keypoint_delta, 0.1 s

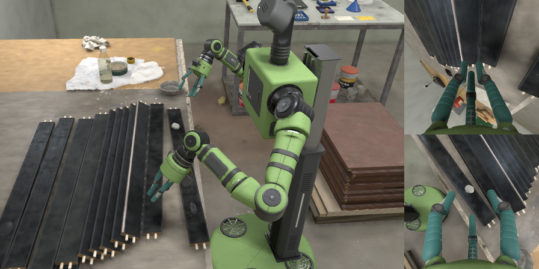R -38 852 1532, -45 69 -56, -84 -54 2, 68. L -127 896 940, -56 80 -18, 66 57 48, 19. Camera 1011, 1 57 82, 100 -3 0

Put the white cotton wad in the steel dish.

R483506482501509520515507491 L485521460506495466516497469
